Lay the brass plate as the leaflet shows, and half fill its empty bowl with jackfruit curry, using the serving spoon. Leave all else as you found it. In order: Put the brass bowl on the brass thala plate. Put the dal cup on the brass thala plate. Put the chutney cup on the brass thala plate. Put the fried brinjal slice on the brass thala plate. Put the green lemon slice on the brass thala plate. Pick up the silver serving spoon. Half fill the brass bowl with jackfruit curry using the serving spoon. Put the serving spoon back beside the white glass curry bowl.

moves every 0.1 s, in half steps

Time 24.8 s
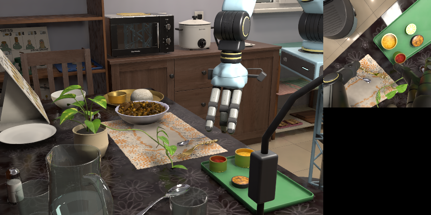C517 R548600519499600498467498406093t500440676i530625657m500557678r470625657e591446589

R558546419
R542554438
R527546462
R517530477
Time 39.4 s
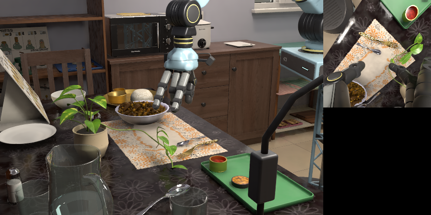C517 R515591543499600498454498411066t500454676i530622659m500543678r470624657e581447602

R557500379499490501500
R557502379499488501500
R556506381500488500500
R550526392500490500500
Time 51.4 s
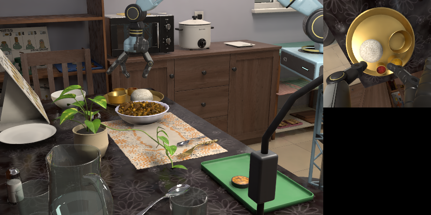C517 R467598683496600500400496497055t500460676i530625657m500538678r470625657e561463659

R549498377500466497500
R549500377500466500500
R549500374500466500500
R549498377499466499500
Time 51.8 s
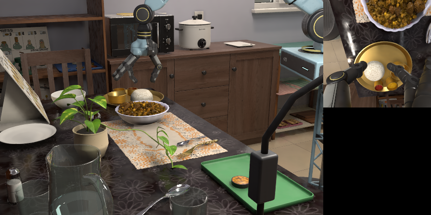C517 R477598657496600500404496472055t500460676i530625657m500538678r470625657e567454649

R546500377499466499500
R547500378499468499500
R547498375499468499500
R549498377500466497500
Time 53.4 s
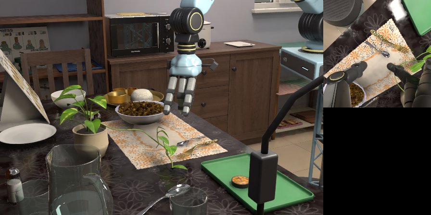C517 R518597552499600498472498404055t500460676i530625657m500538678r470625657e579447608

R549500377499466499500
R547500378499468499500
R547500375499468501500
R549500377499466501500
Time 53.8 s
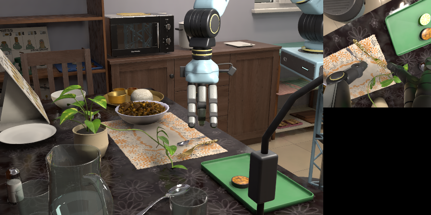C517 R528597526500600498497498400055t500460676i530625657m500538678r470625657e579451596

R547500375500466500500
R547500378500466500500
R547502378497466500500
R546510382497468500500
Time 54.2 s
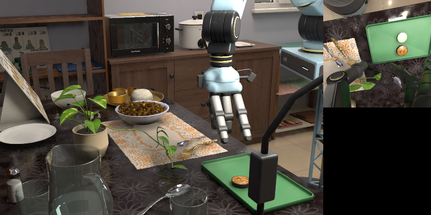C517 R538598499501600498522498402055t500460676i530625657m500538678r470625657e580459583

R540532397500472500500
R535554411500476500500
R525570432499482501500
R518572450497486500500
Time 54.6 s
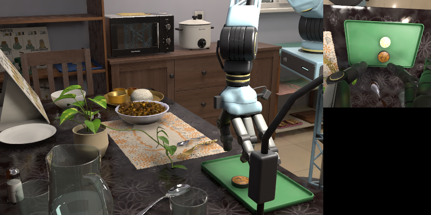C517 R546608480501600499539498408055t500460676i530625657m500538678r470625657e578471569

R514558469497490500500
R507538482
R503516494
R500506500499500501500
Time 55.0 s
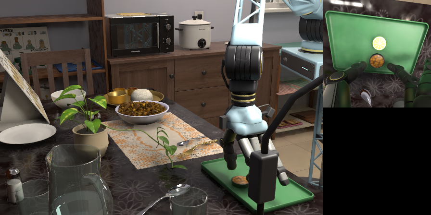C517 R548617475502600498543498410055t500460676i530625657m500538678r470625657e577478564

hold
hold
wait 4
R499500501
hold
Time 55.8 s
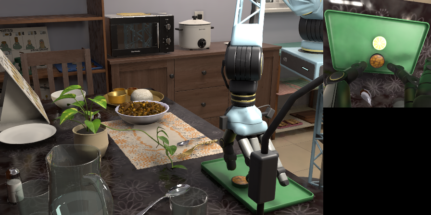C517 R548617475501600498543497410055t500460676i530625657m500538678r470625657e577478564

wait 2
R501502501t500499500m500501500
R501506501
R503510500
R503510500
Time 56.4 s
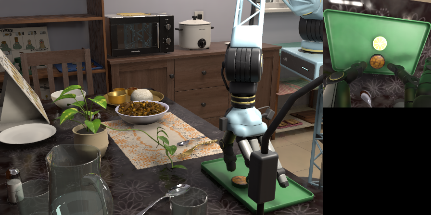C517 R548618475501600498543497410056t500460676i530625657m500539678r470625657e577479564

R503510500
R501510501
R501512501
R501512501
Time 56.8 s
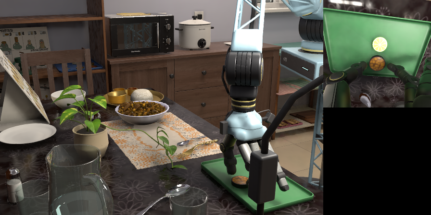C517 R548620476501600498543498410056t500459676i530625657m500539678r470625657e577480563

R503510500
R501510499
R500512500
R500512500
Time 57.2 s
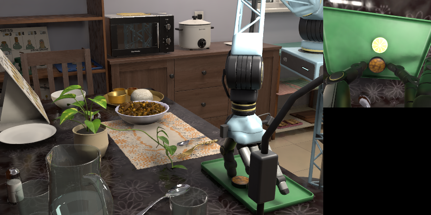C517 R548622475501600498543498410056t500460676i530625657m500539678r470625657e577481562

R500500500t500499500
hold
hold
hold
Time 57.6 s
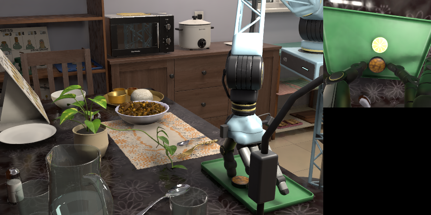C517 R548622475501600498543498410056t500459676i530625657m500539678r470625657e577481562

hold
Rt500499500
Rt500502500m500497500
R501500501t500506500m500494500
Rt500509500m500491500
Rt500512500m500489500
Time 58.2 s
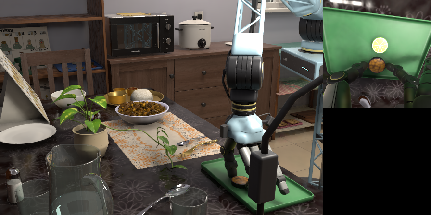C517 R548622475501600498543498410048t500463676i530625657m500534678r470625657e577481562

R500500500t500501500i500499501m500497499r500499501
Rt500501499i500496504m500496498r500496503
Ri500494505r500495505
Rr500494505
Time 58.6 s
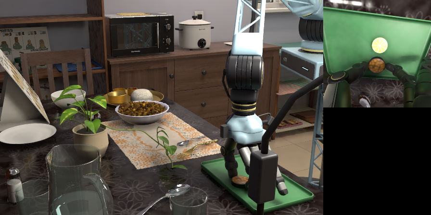C517 R548622475501600498543498410047t500463676i530618663m500533678r470621660e577481562

Ri500497502r500493506
hold
Ri500502498r500497502
R500496500r500501499
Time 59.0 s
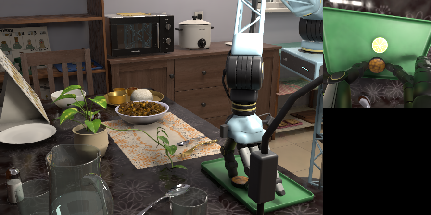C517 R548622475501600498543498410047t500463676i530612668m500533678r470614666e577481562

R499482501
R499460501r500498501
R499430504
R496410507
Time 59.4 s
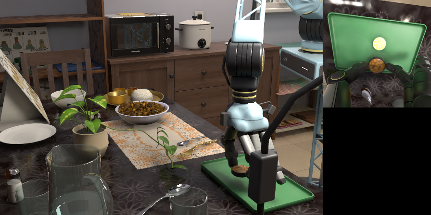C517 R548612476501600498543497410047t500463676i530611668m500533678r470613666e578476565

R489408520500504500500r500497502
R482422538500508500500
R471446564501514499500
R457470587501520499500
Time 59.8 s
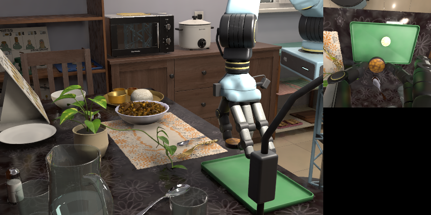C517 R543598486500600497536497407047t500463676i530611668m500533678r470611668e580465574

R445490606500524497500
R441498619500526500500
R440500626500528500500
R441498625501528499500
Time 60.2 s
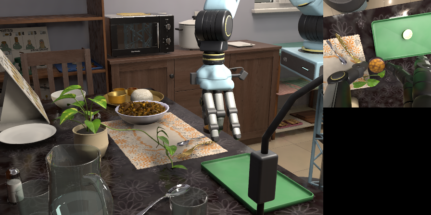C517 R531597511500600496517497402047t500463676i530611668m500533678r470611668e578457588

R440498623501528499500
R440500623501528499500
R440500623500526500500
R440500623500526500500
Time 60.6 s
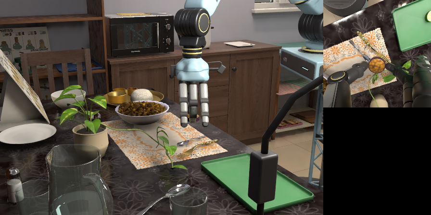C517 R518597537500600496498496400047t500463676i530611668m500533678r470611668e576452602

R440500623503528500500
R441500625503528500500
R440500623501528499500
R439500625500528500500
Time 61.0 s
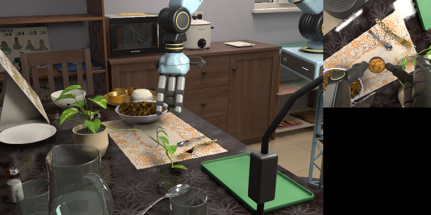C517 R505597563500600497477497403047t500463676i530611668m500533678r470611668e574450614

R440500623500526500500
R441500622501526501500
R440500623503528500500
R440500623501528499500
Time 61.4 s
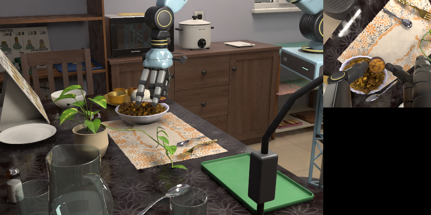C517 R492597589499600498458498409047t500463676i530611668m500533678r470611668e571450626

R440500623500528500500
R440500623501526501500
R440500623501526501500
R438500622500528500500
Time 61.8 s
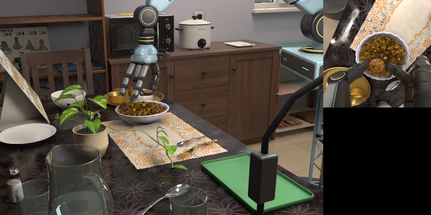C517 R479597615499600498441498419047t500463676i530611668m500533678r470611668e567454637

R440500623500528500500
R441504622501528501500
R441514619501526501500
R444528613501524501500
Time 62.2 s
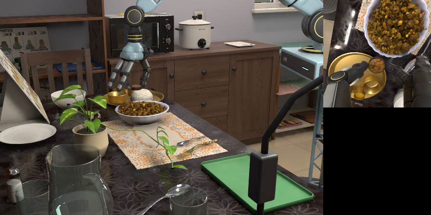C517 R467599641499600498426498433047t500463676i530611668m500533678r470611668e561460647

R455546594501520501500
R468554569501516501500
R479546544500510503500
R487530524500506503500
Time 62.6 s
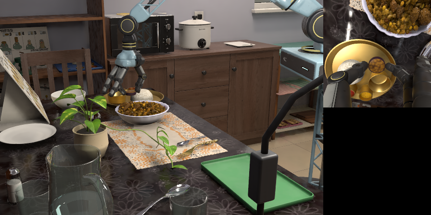C517 R460609654498600498419497441047t500463676i530611668m500533678r470611668e554470654

R494512509
hold
hold
hold
hold
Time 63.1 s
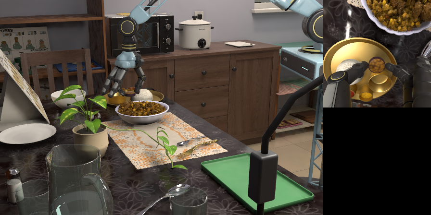C517 R460610655498600499419497441047t500463676i530611668m500533678r470611668e554471654

hold
hold
R501500499
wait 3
R500514500499500499500
